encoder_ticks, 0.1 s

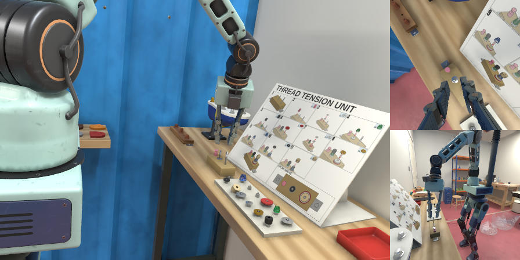R joints -54 44 -31 95 55 41 102, 513 372 105, 12 32 -94, 94 -34 1, 25. Torso joints 423. Base. Camera 84 -463 372, 36 90 -27, 93 -33 12
1430,2553,1693,3128,2676,2515,3210,25,423,0,0,2048

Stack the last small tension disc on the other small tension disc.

1442,2497,1676,3199,2667,2507,3194,25,423,0,0,2048
